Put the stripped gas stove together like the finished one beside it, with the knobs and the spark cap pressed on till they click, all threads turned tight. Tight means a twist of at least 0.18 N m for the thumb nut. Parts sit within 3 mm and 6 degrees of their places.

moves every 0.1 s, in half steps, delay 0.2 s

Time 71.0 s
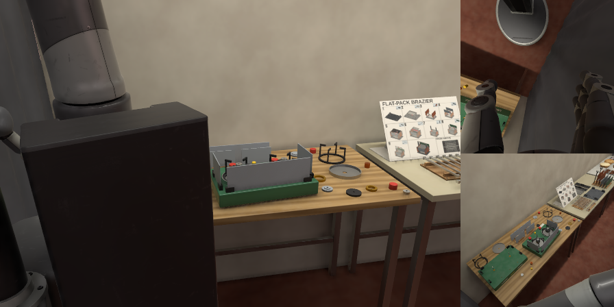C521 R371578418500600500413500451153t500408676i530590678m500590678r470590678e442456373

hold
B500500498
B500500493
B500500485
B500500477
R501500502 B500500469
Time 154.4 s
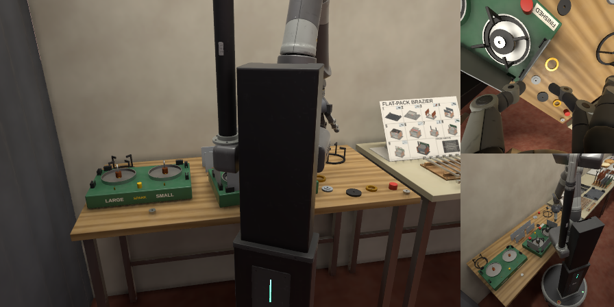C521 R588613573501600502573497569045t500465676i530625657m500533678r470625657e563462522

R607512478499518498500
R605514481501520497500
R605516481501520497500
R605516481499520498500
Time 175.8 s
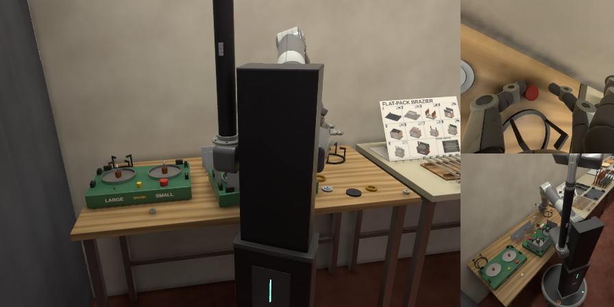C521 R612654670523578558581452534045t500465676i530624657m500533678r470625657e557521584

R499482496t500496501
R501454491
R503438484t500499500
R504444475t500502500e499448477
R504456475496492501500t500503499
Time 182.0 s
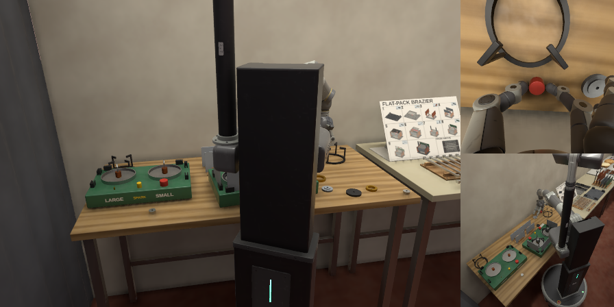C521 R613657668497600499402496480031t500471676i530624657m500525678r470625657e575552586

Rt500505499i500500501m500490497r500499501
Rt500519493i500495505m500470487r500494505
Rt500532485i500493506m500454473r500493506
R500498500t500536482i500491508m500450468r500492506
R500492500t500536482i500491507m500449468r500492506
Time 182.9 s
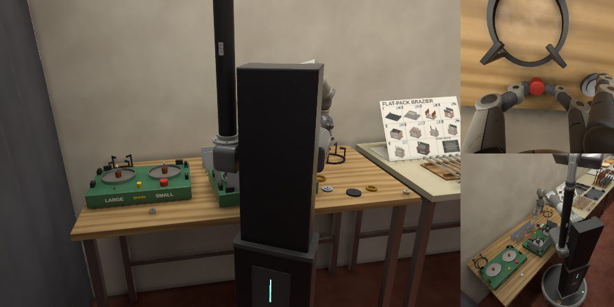C521 R613655668497600499402496480024t500475675i530613666m500522677r470614666e575550586

R456430477i500499501r500492505e466390495
R435434465500498500500r500492505
R422450457r500492504
R414464451498498501500
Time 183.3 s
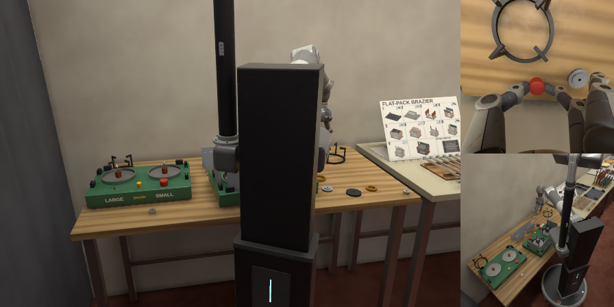C521 R608644666497600500402497480024t500475675i530607671m500522677r470604672e570534585

R411470450e425422479
R409472449498498501500i500501499r500497501e423432478
R406476448e431438473
R406480448497498499500e440442468
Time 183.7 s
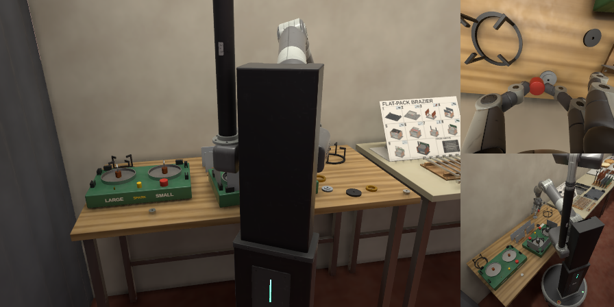C521 R587634654497600500402497479024t500475675i530607671m500522677r470596676e551508579

R406482448
R405482450498498501500
R405484450
R404486448498498501500
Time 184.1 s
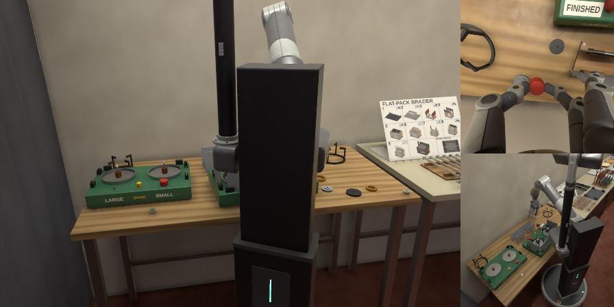C521 R566629643497600500403497477024t500475675i530603673m500522677r470594676e538495572

R406488448
R406490448498498501500
R406490448e462470462
R404490448498498501500
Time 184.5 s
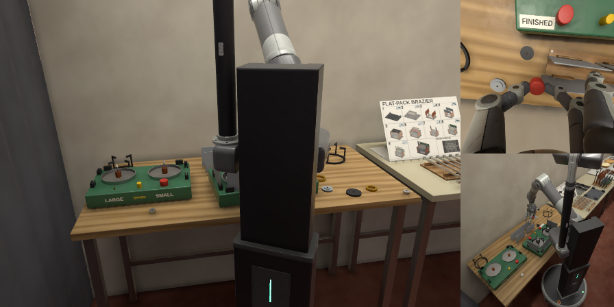C521 R547626633497600500403497476024t500475675i530603673m500522677r470594676e529489565

R404490448
R404492448498498501500
R406494448498496501500
R406494448
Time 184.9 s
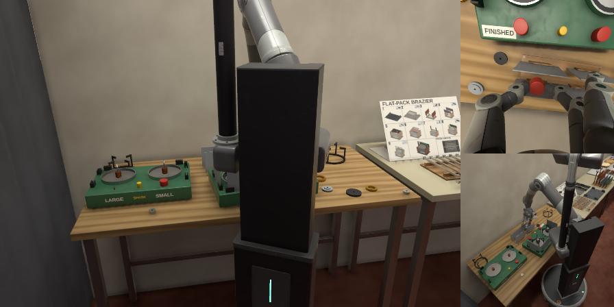C521 R526624622497600500403497475024t500475675i530603673m500522677r470594676e519482556

R406494448
R404494448501498502500e468488462
R403496446e471490464
R404496448498498501500
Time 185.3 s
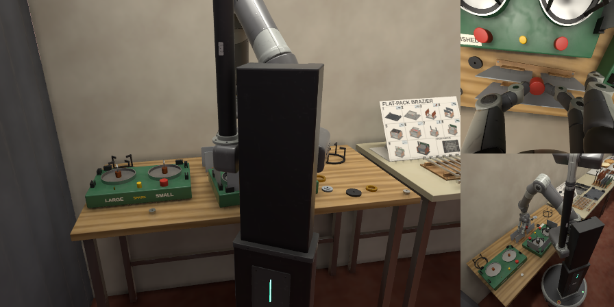C521 R505623610497600499404497474024t500475675i530603673m500522677r470594676e510479547

R404498448e452502457
R404498448500498500500e448504454
R405498446500496500500
R406498448
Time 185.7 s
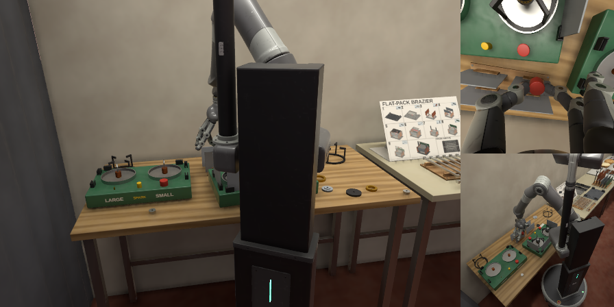C521 R483622599497600499404497472024t500475675i530603673m500522677r470594676e501478538

R405500450
R402500449501498502500
R405500446
R406500448498498501500
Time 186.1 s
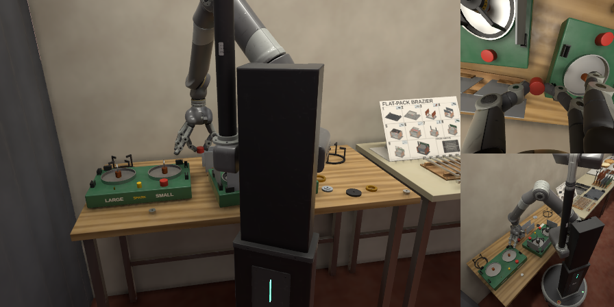C521 R462622588497600499404497471024t500475675i530603673m500522677r470594676e492479529

R406502448498498501500
R404504448
R404502448501498502500e465522472
R406504448e466524474
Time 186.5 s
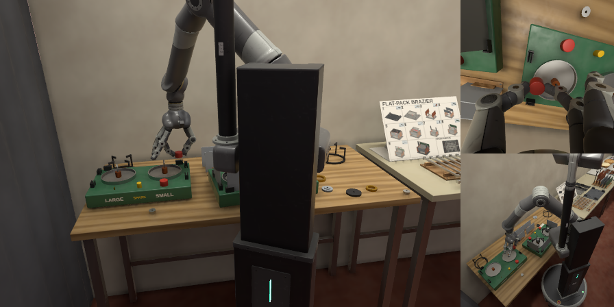C521 R441622576497600499405497470024t500475675i530603673m500522677r470594676e483482521

R406504448500498500500e464528474
R403506446500498500500
R404508448501498502500
R406510448501498502500
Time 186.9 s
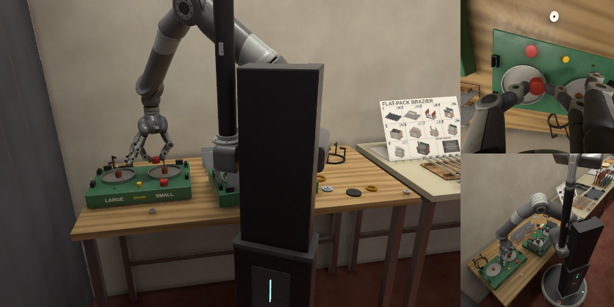C521 R420623565497600499405497468024t500475675i530603673m500522677r470594676e474488515

R407512450499498503500
R407518450
R409524451500498500500
R435534465500496500500
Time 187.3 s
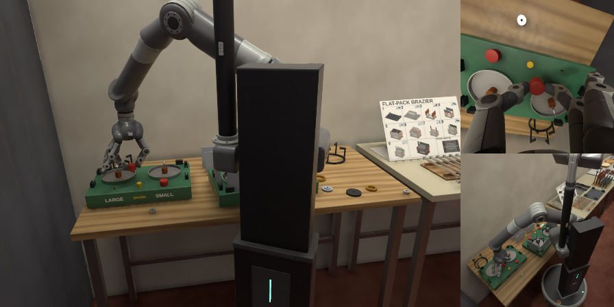C521 R398625553497600499406497467024t500475675i530603673m500522677r470594676e465498509

R468542481e480538503
R492538496e490522508
R501526502e495512504
R502514499e499506503
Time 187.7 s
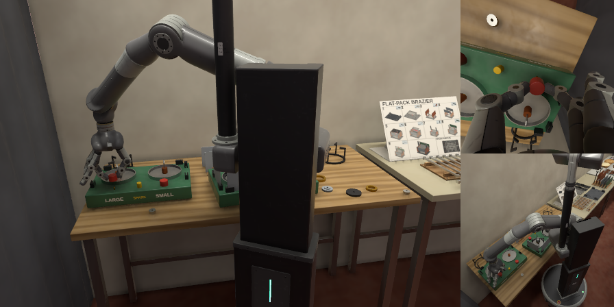C521 R384633545498600498406497465024t500475675i530603673m500522677r470594676e458510507

R500504500501500502500
hold
hold
R502502499
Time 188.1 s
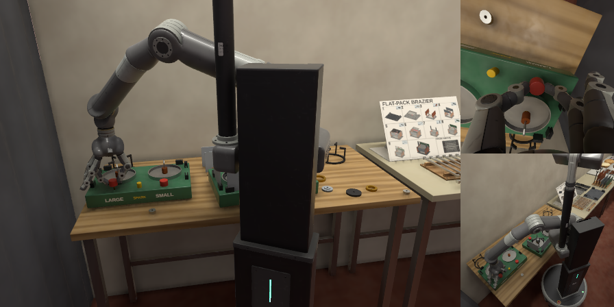C521 R384637546497600499406496465024t500475675i530603673m500522677r470594676e457512507

R502506499
R502510499
R500510500
R500512500
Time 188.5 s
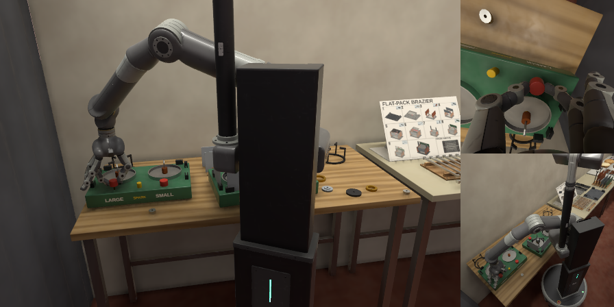C521 R384637546497600499406496465024t500475675i530603673m500522677r470594676e457512507

R500512500
R500512500
R500514500
R502518499
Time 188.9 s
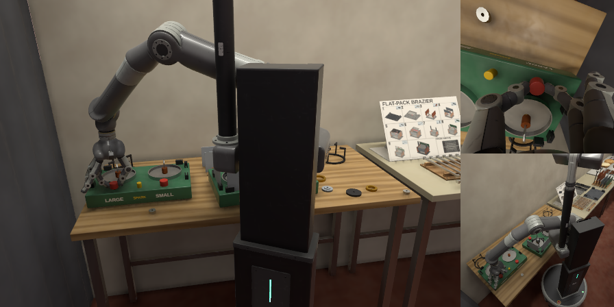C521 R384640546497600499406496465024t500475675i530603673m500522677r470594676e456513507

R502520499
R502532499
R502540499
hold
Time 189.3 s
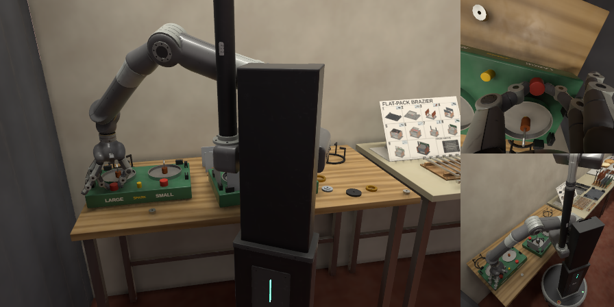C521 R384642546496600499406496465024t500475674i530603673m500522677r470594676e456515508

hold
R500526500
R500516500
R500506500
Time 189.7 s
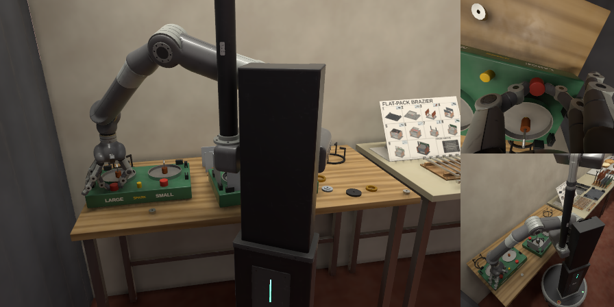C521 R384642546496600499406496465023t500475674i530603673m500522677r470594676e455515507

R502498499
R502496499
hold
hold
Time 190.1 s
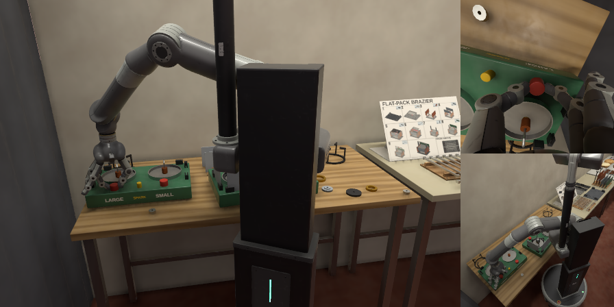C521 R384642546496600499406496465024t500475674i530603673m500522677r470594676e456515507

Rt500530486i500504497m500454474r500499501
Rt500525490i500503498m500461480r500496502
R502494499t500520493i500501499m500468486r500493503
R502488499t500515496i500501499m500476491
R502482499t500509498i500502499m500485495
R502474499t500506498i500506496m500489496r500501500
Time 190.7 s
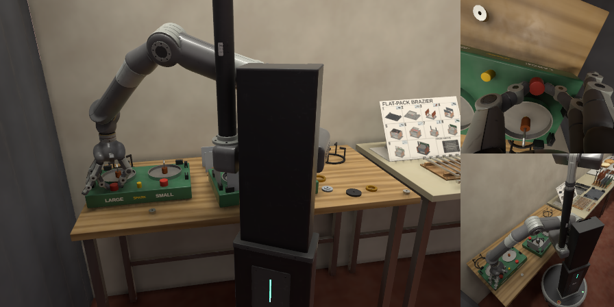C521 R384642546496600498406496465025t500474675i530600675m500522678r470590678e456514507

R500462500t500505499i500508495m500491497r500503498e508480504
R500462500t500504499i500508495m500492497r500506497
R501480502i500509494m500499500r500509496
Ri500510493r500511495
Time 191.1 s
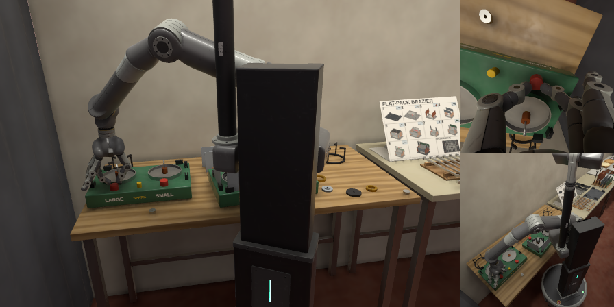C521 R384636546496600499406496465014t500478674i530601675m500515676r470590678e457511507

Rt500502501i500521484m500500502r500531480
Rm500500502
R502500499t500502501m500499502
Rt500503501m500497501
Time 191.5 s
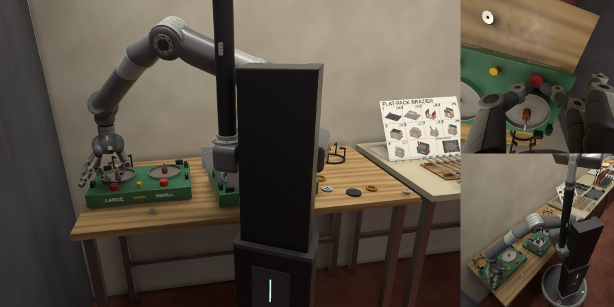C521 R384635546497600499406496465013t500479675i530613667m500515677r470611667e458510507

R500500500t500504500m500496500
Rt500504500m500495500
Rt500505500m500495500
Rt500504500m500495500
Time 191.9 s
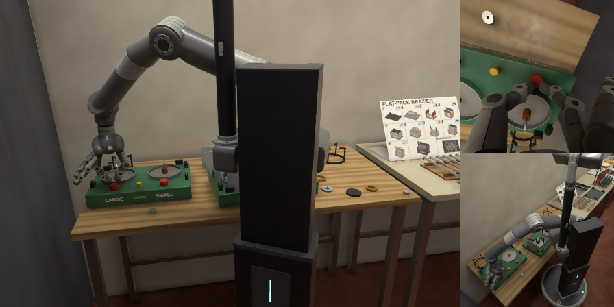C521 R384635546497600499406496465006t500483676i530624658m500512678r470624657e458510507

Rt500499500m500505500
R500492500t500490500m500514500
R500482500
R502484499
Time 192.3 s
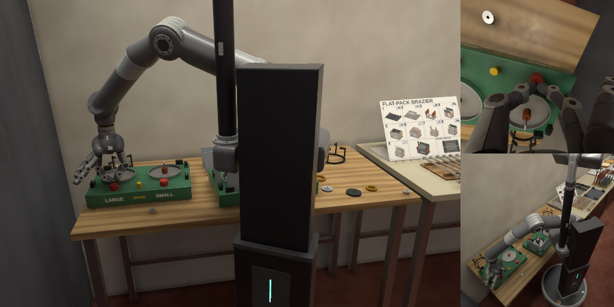C521 R384635546497600499406496465003t500485676i530624658m500510678r470624657e458510507

hold
hold
hold
R500498500
Rt500493503m500507502
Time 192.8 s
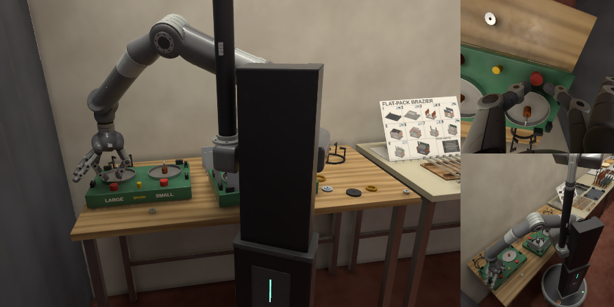C521 R384632546497600499406496465024t500475676i530624658m500523678r470624657e458508507

Rt500474507m500527506
Rt500453506m500550504
Rt500440498m500558498
Rt500453494m500544494
hold
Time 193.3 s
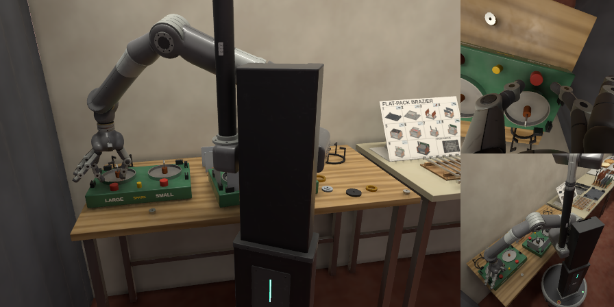C521 R384632546497600499406496465068t500455682i530624658m500547684r470624657e458508507

Rt500487495
hold
Rt500499499m500498500
R502492499500496500500t500509499m500490499
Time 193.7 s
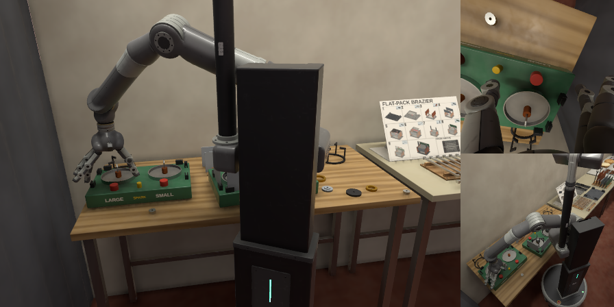C521 R384632546497600499406496465153t500410677i530624658m500590679r470624657e458508507

R506480500500492500500t500511500m500489500
R520466502500490500500t500511499m500490499
R537456504500486500500t500509499m500489499
R560450507500484500500t500507500m500489500
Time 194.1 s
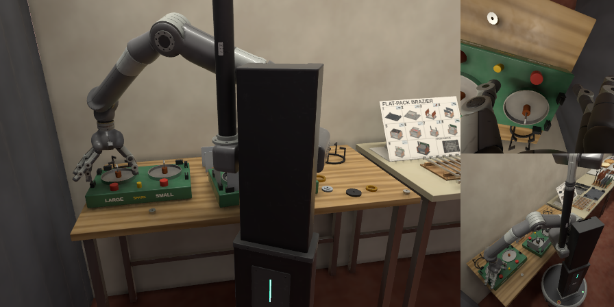C521 R384630546496600499407496462142t500416677i530624658m500581679r470624657e459507507

R584448511499484498500t500506500m500488500
R598452515501486497500t500506500m500488500
R601460518501486497500t500507500m500488500e562430508
R603468522499484498500t500508500m500488500e563440517
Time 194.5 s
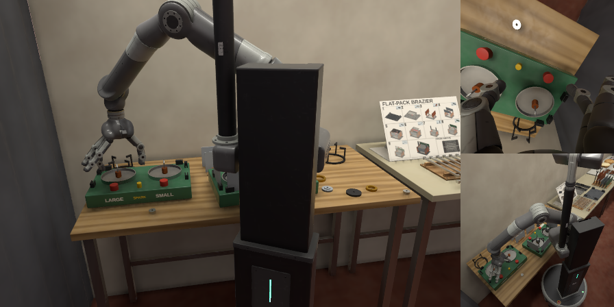C521 R397620547497600498412496452120t500425676i530624658m500568678r470624657e468493506

R603472528499484498500t500508499m500488500
R605478534499484498500t500509499m500488498
R603480536499484498500t500509500m500488493
R603482536501484497500t500509500m500488488
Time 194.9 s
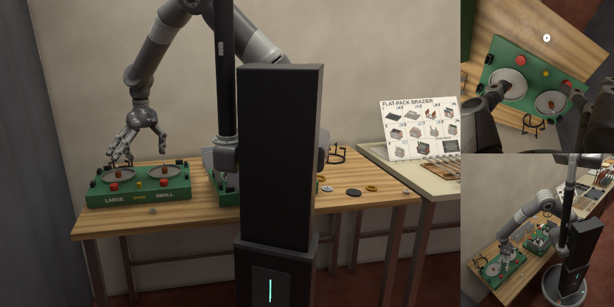C521 R419612552497600498419496442098t500433676i530624658m500554678r470624657e482479508

R602486539501486497500t500510500m500487484
R603488536499486498500t500510500m500490489
R603490536499484498500t500510498m500497494
R607492533501484497500t500512490m500498498
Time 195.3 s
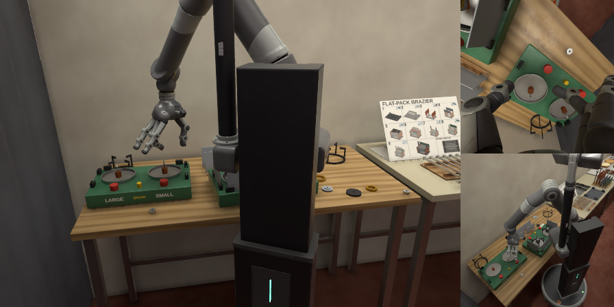C521 R442608560497600498426497432071t500443676i530624658m500537666r470624657e495471511

R607494529501486497500t500512486
R606494525501486497500t500512484
R607496523499486498500t500510492m500497499e542484500
R608496518499484498500t500508501i500499501m500486495r500498502e542484498
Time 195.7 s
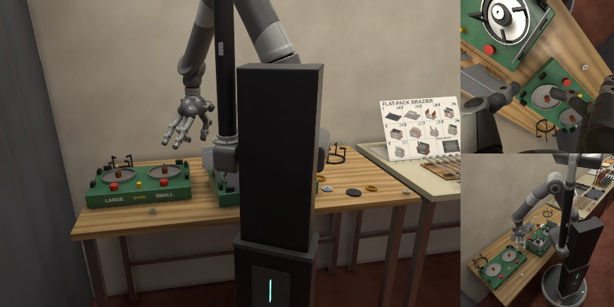C521 R469606568498600498436498423050t500459666i530624658m500532660r470624657e510464514

R608496514501484497500t500496504i500501499m500499500r500501500
R610498511501484497500t500498498
R611498509501486497500t500499496m500507503
R610498511501486497500t500502496
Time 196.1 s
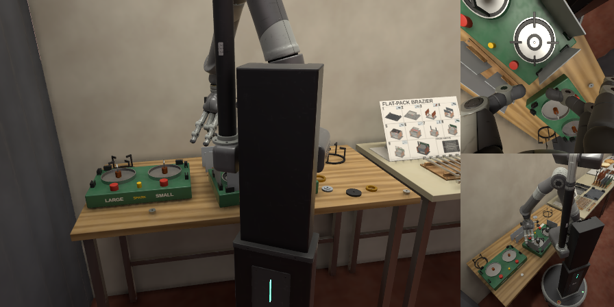C521 R490605571499600498445498417035t500466662i530623658m500524657r470624657e518461514

R607500516500486500500t500506498i500499500m500489495r500497502
R605500523500484500500t500498501i500502498m500501500r500499500
R606500527501484497500t500501500i500503497
R607502523501484497500
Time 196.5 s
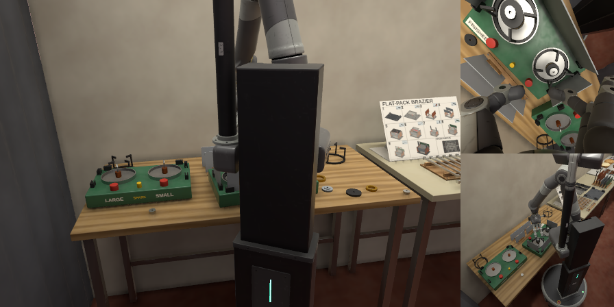C521 R514605573498600499455498411040t500466658i530622659m500529659r470624657e528459514

R609502516501486497500m500503501
R611504509501486497500i500505496r500501500
R610504500501484497500
R609504492501484497500i500503497
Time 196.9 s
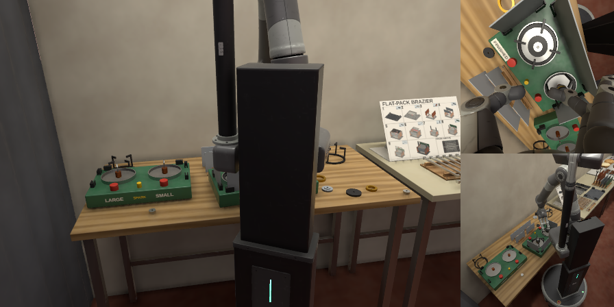C521 R538605578499600499466499406041t500467658i530621660m500531660r470624657e533459517

R609504484499484498500
R608506476499486498500
R604508471501486497500
R601512461501484497500
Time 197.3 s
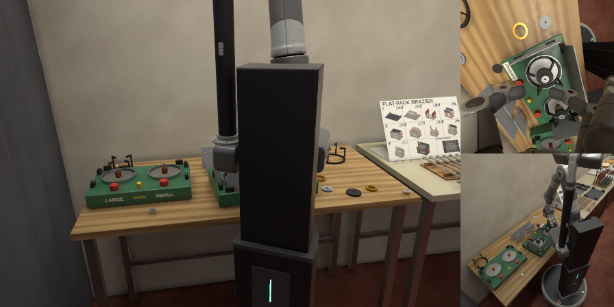C521 R562606576499600499478499402041t500467658i530625657m500531660r470625657e539460520

R599516456501484497500
R588528455499484498500
R576546455499486498500
R547574471501490497500
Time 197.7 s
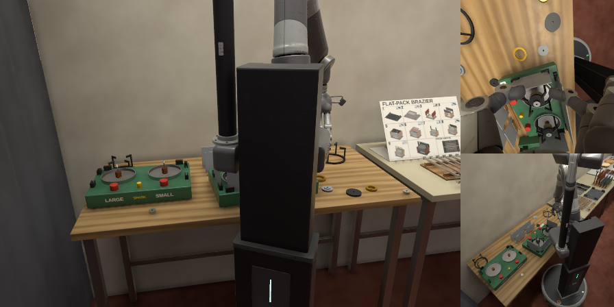C521 R585609568499600500490500401041t500467658i530625657m500531660r470625657e546460524

R518598490
R502608499499500498500
R498608501
R498598501
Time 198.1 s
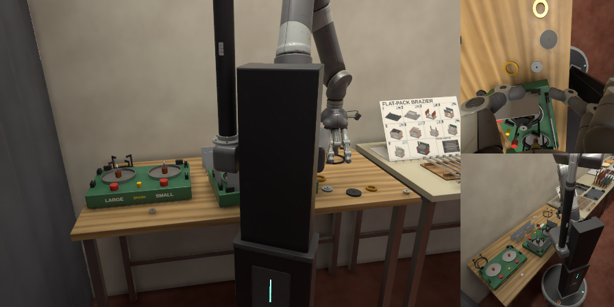C521 R596627561500600500497500400041t500467658i530625656m500531660r470625657e560471543

R498582501
R496560501
R497540503
R498520501
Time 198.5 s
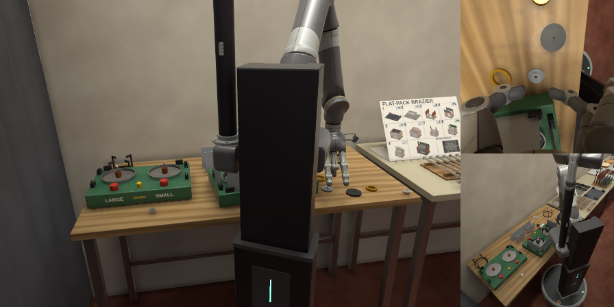C521 R596646561500600499497499400041t500467658i530625656m500531660r470625657e573481552

R498506501
R498500501
hold
hold
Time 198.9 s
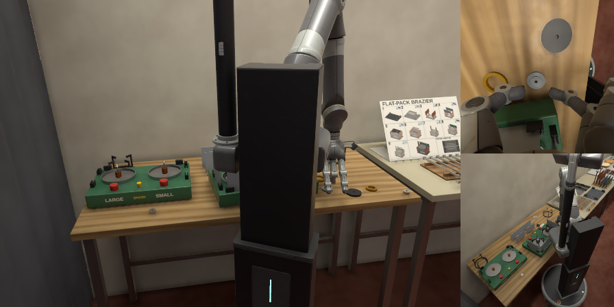C521 R595651561500600500497500400041t500467658i530625656m500531660r470625657e580485553

R500508500
R499518503
R499524503
R498526501501500502500
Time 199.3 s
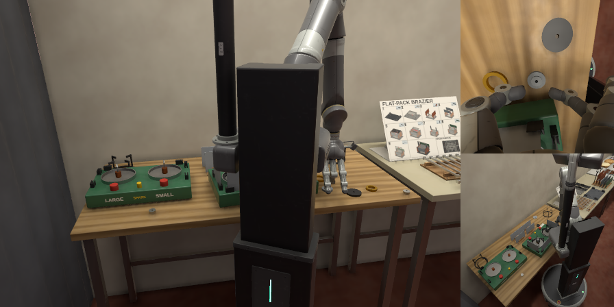C521 R595652561500600500497500400041t500467658i530625656m500531660r470625657e581485553

R502524499
R502524499
R498522501
R500518500
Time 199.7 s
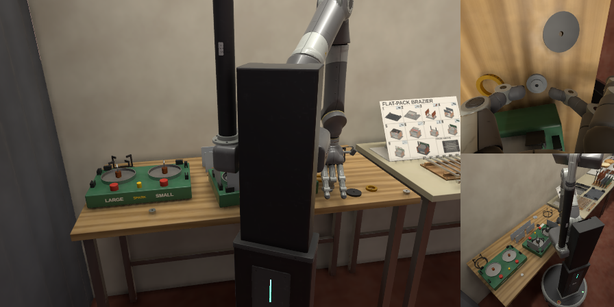C521 R595658562500600500497500400041t500467658i530625656m500531660r470625657e588490554

R500510500
hold
hold
hold
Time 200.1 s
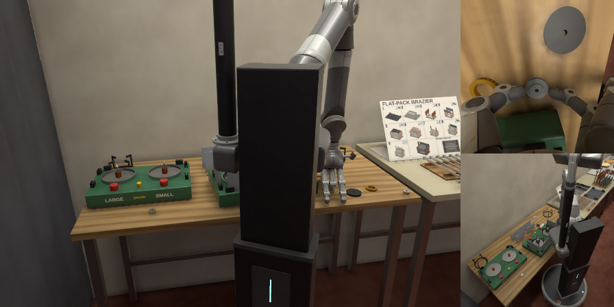C521 R595662562499600500497500400041t500467658i530625656m500531660r470625657e592494554

Rt500506500m500495500
hold
Rm500495500
Rt500500499m500498499
Rt500502498i500496503m500493497r500498502
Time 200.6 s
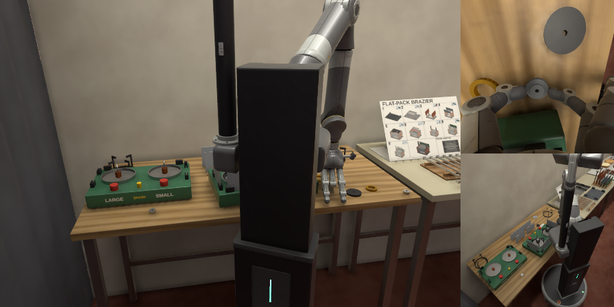C521 R595661562500600500497500400036t500470658i530625656m500528660r470625657e593494554

Rt500505497i500493506m500488495r500494505
Rt500507496i500493506m500487494r500491508
R500496500i500492506r500492507
R502492499499500498500t500509496i500492506m500486494r500492506
R506488500501504496500i500492506r500492506
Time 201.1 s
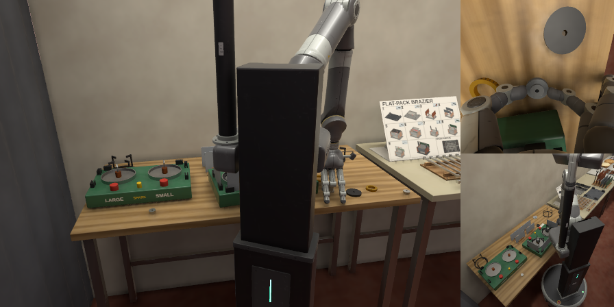C521 R595661562500600500497500400035t500469658i530620661m500528660r470620661e593494554

R516482499503512490500i500492505r500494504
R535476498507524483500i500492505r500498501
R548468498511534475500i500492505
R547462496511540475500i500492505r500502499
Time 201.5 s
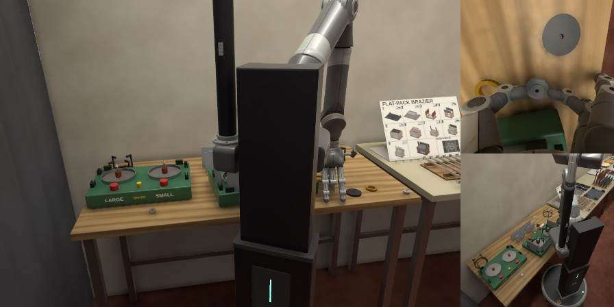C521 R597659562503600501493501400035t500470658i530610668m500528660r470609670e591491552

R540456495507540478500i500492504
R527454493500538483500
R516454492496536489500i500495502
R509454495497530491500i500496502
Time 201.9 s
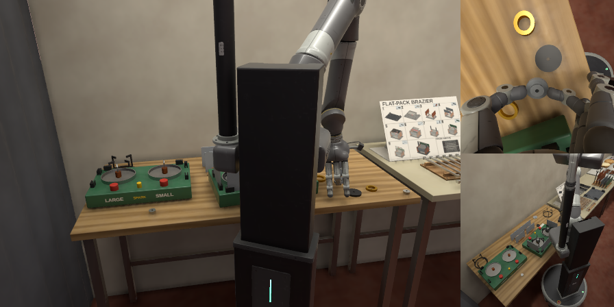C521 R607651561521598504466512407035t500470658i530601674m500528660r470605672e593485544

R508454497497524491500e449470494
R507454496495522491500e475472477
R499446496492516496500e494468451
R488436496491510503500e496462434
